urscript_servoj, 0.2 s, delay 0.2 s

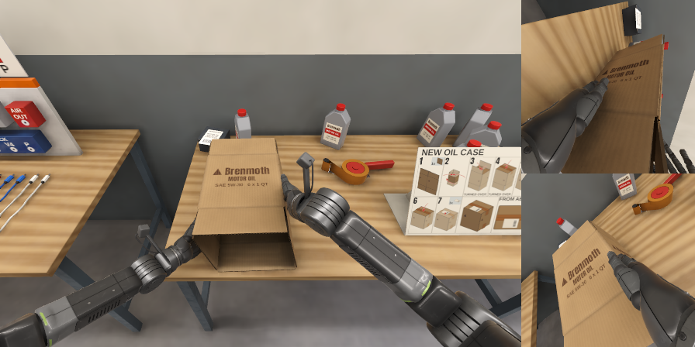R joints 32 25 -46 112 21 -67 124, 496 -5 991, 29 85 -45, 73 -50 -47, 30, tips 56 104 74, 27 144 97, 4 153 101, -17 144 99, -40 123 85. L joints 24 43 -62 83 34 13 141, 490 125 867, 35 -92 17, -75 -16 64, 29, tips 56 -104 74, 27 -144 97, 5 -152 104, -16 -144 99, -40 -123 85. Torso joints 385. Base. Head 0 43. Camera 74 1 1482, 72 0 -69, 0 -100 0
servoj([0.5520, 0.4402, -0.8072, 1.9481, 0.3644, -1.1616, 2.1706]) # right
rq_move(176) # right
set_thumb([0.056, 0.104, 0.074]) # right
set_index([0.027, 0.144, 0.097]) # right
set_middle([0.004, 0.153, 0.101]) # right
set_ring([-0.017, 0.144, 0.099]) # right
set_little([-0.040, 0.123, 0.085]) # right
servoj([0.4130, 0.7515, -1.0890, 1.4405, 0.5887, 0.2216, 2.4631]) # left
rq_move(178) # left
set_thumb([0.056, -0.104, 0.074]) # left
set_index([0.027, -0.144, 0.097]) # left
set_middle([0.005, -0.152, 0.104]) # left
set_ring([-0.016, -0.144, 0.099]) # left
set_little([-0.040, -0.123, 0.085]) # left
set_torso([0.385])
set_base([0.000, 0.000, 0.0000])
set_head([-0.0011, 0.7589])

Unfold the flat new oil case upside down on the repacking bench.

servoj([0.5334, 0.4146, -0.8051, 1.9019, 0.4334, -1.0869, 2.1533]) # right
set_middle([0.004, 0.153, 0.102]) # right
set_ring([-0.019, 0.144, 0.098]) # right
servoj([0.4324, 0.7261, -1.1560, 1.3325, 0.5627, 0.4584, 2.6340]) # left
set_middle([0.004, -0.154, 0.100]) # left
set_ring([-0.016, -0.145, 0.097]) # left
set_base([0.000, 0.000, -0.0005])
set_head([-0.0037, 0.7587])
